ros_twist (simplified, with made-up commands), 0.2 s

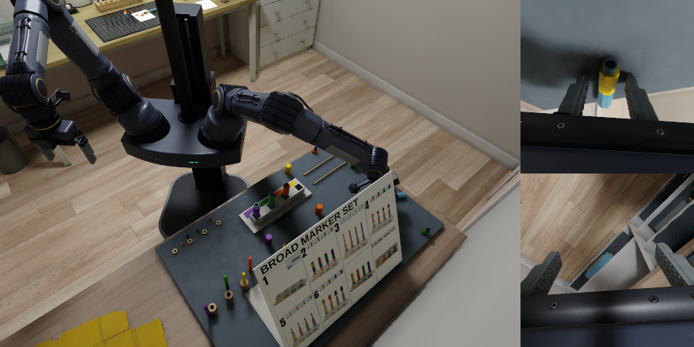R 390 -199 1078, 0 0 -100, 0 100 0, 110. L 285 756 873, -12 48 -87, -97 -24 0, 42. Base. Camera 905 366 1726, -62 -4 -78, -9 100 2

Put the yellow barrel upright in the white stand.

right_twist: {linear: {x: 0.000, y: 0.000, z: 0.000}, angular: {x: 0.00, y: 0.00, z: 0.00}}
right_gripper: {position: 0.110}
left_twist: {linear: {x: -0.001, y: 0.001, z: 0.002}, angular: {x: 0.00, y: 0.00, z: 0.00}}
left_gripper: {position: 0.039}
cmd_vel: {linear: {x: 0.000, y: 0.000}, angular: {z: 0.00}}
